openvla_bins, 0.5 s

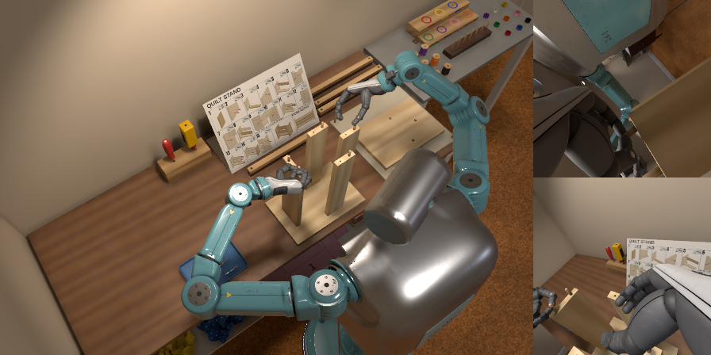R 238 -175 1427, -38 91 15, -73 -39 56, 38, tips 15 20 124, 21 74 125, 4 73 125. L 99 -33 1409, 42 -68 60, -91 -34 25, 0, tips 19 -38 106, 19 -54 108, 6 -45 63. Base. Camera 2397, -2 -51 -86

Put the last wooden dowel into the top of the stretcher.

128 128 128 128 128 128 102 128 128 128 128 128 128 128 128 128 128 128 129 128 128 128 0 128 128 128 128 128 128 128 128 128 128 128 128
